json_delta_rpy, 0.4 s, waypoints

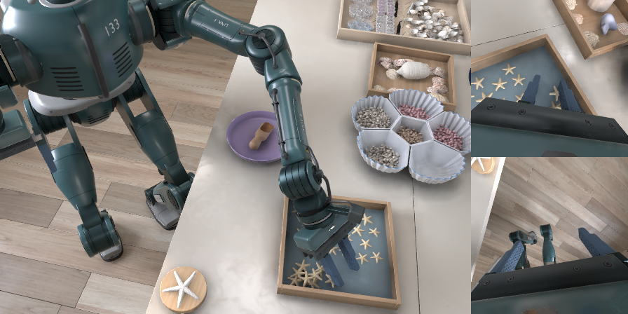R 377 -227 219, 0 0 -100, 0 -100 0, 110. L 754 224 28, 66 12 -74, 17 -98 0, 37. Camera 941 -145 797, -54 34 -77, 54 84 0

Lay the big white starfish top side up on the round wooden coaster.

{"left": {"position": {"x": -9.4, "y": -23.0, "z": 3.8}, "rotation": {"roll": 0.0, "pitch": 0.0, "yaw": 2.0}}}
